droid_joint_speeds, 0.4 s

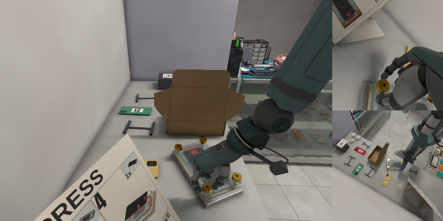R joints -40 38 125 -20 0, 429 328 51, 0 0 -100, 77 64 0, 15, tips 11 25 124, 22 67 125, 7 44 70. Torso joints 722. Base. Camera 291 636 452, 59 -64 -49, -73 -68 1

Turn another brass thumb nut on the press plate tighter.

[0.00, 0.00, 0.00, 0.00, 0.00, 1.00, 0.012, 0.039, -0.004, -0.006, -0.040, -0.008, 0.000, 0.000, 0.000, 0.000, 0.000, 0.000, 0.000]
